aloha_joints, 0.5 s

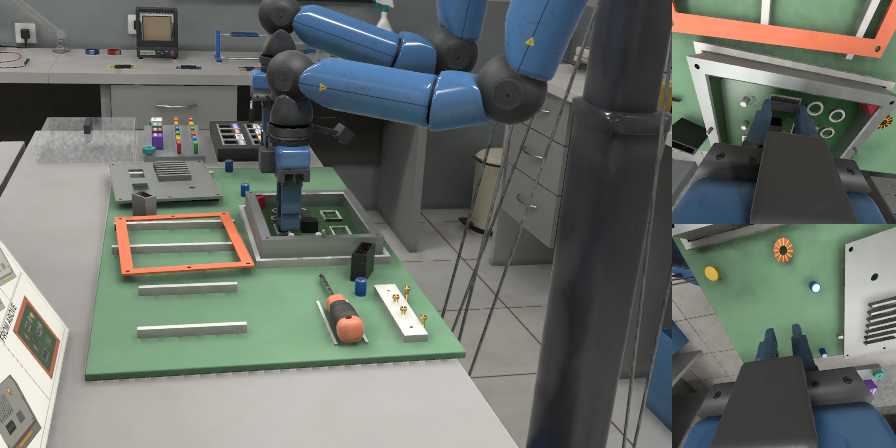R joints 5 -2 109 0 -107 -94, 420 -242 968, 0 0 -100, 100 0 0, 24. L joints -28 8 86 0 -95 29, 438 21 906, 0 0 -100, 0 -100 0, 35. Torso joints 832. Base. Camera 637 1238 1342, -21 -92 -34, -98 20 5
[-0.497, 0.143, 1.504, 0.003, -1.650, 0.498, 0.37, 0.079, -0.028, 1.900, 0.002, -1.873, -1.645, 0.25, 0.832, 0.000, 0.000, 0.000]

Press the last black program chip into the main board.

[-0.496, 0.146, 1.471, 0.003, -1.621, 0.497, 0.01, 0.079, -0.025, 1.895, 0.002, -1.872, -1.645, 0.25, 0.832, 0.000, 0.000, 0.000]
